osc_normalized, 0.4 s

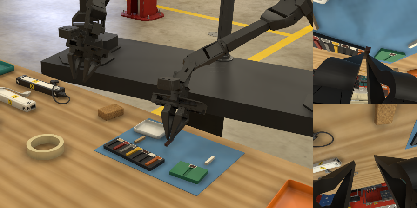R 425 -257 123, 41 -8 -91, 23 97 2, 40. L 524 89 57, 59 0 -80, 9 99 7, 7. Camera 1523 501 657, -82 -37 -43, -43 90 3

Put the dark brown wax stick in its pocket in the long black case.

[0.000, 0.000, 0.000, 0.000, 0.000, 0.000, -0.20, 0.238, -0.255, -0.055, -0.013, 0.015, -0.218, 0.95]
